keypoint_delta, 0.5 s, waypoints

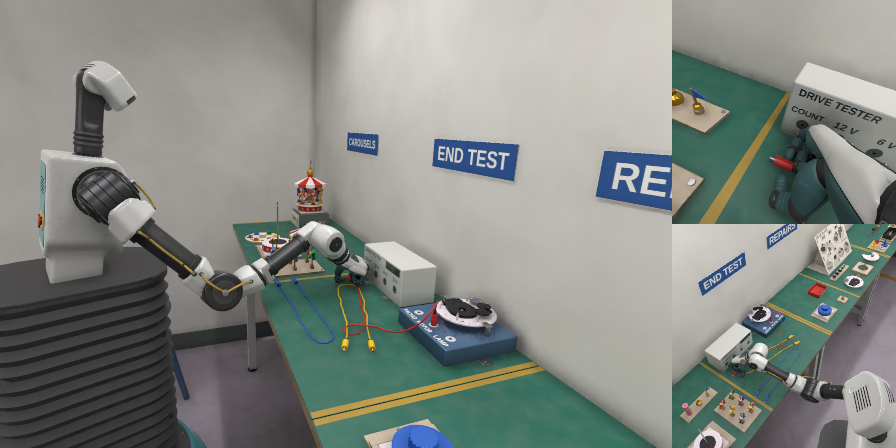R 52 485 1163, -14 92 37, 93 0 35, 12, tips 18 28 106, 18 66 107, 6 44 75, -9 40 67, -21 39 60. Base. Camera 1281, 1 25 97, 100 -3 0

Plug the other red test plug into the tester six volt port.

R500503500508499503491499496t499505501i501492501m500499500r500500499l499500499 B500499500
